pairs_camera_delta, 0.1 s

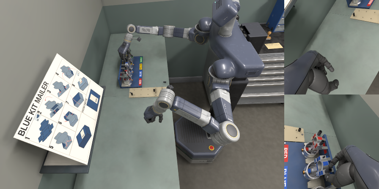R -127 -283 1443, 9 64 77, -65 62 -44, 8, tips 16 30 125, 16 61 126, 7 45 72, -10 41 65, -21 40 57. L 78 137 963, 32 69 65, 84 11 -53, 12, tips 15 -27 124, 15 -65 125, 7 -43 74, -10 -40 66, -22 -39 60. Base. Camera 1074, -9 -63 -77

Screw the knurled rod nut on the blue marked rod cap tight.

R: position x=+0 y=+0 z=+0 grip=-3 thumb thumb_x=-11 thumb_y=+3 thumb_z=+0 index index_x=+10 index_y=-3 index_z=+0 middle middle_x=+0 middle_y=+0 middle_z=+0 ring ring_x=+0 ring_y=+0 ring_z=+0 little little_x=+0 little_y=+0 little_z=+0 | L: position x=+0 y=+0 z=+0 grip=-1 thumb thumb_x=+0 thumb_y=+0 thumb_z=+0 index index_x=-1 index_y=+0 index_z=+0 middle middle_x=+0 middle_y=+0 middle_z=+0 ring ring_x=+0 ring_y=+0 ring_z=+0 little little_x=+0 little_y=+0 little_z=+0
